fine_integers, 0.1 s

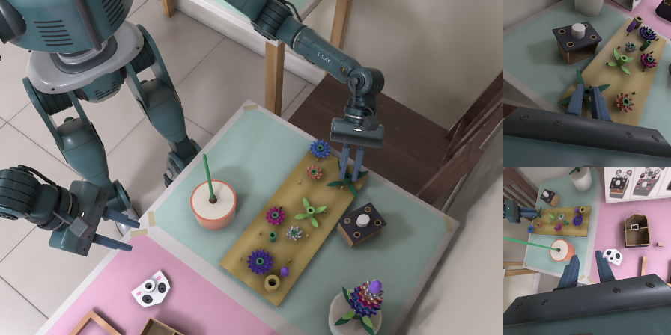R 549 -142 225, 34 50 -79, 63 -75 -21, 30. L 613 334 39, 52 -52 -68, -71 -70 0, 16. Camera 942 -131 1041, -41 26 -88, 56 83 -2
54927,-14166,22547,-25201,-8167,-7119,3038,61322,33401,3897,24239,-10117,10599,1622

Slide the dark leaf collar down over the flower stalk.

54924,-14168,22549,-25200,-8167,-7120,3038,61323,33401,5498,24248,-10119,10597,1353
